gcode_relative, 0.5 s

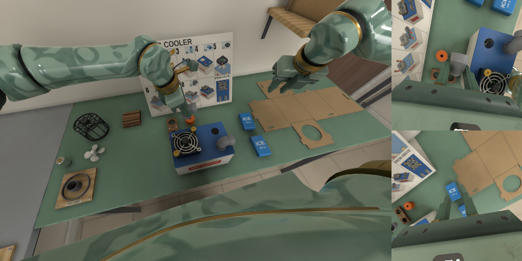R 405 -381 214, 31 -12 -94, -39 -92 -1, 30. L 452 -75 154, -2 -35 -94, -100 3 1, 31. Base. Camera 148 -19 518, 50 -15 -85, -28 -96 0

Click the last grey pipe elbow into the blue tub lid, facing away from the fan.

T2 G91 G1 X-74.4 Y-73.4 Z9.0 A0.1 B-0.5 C0.1 S0.4
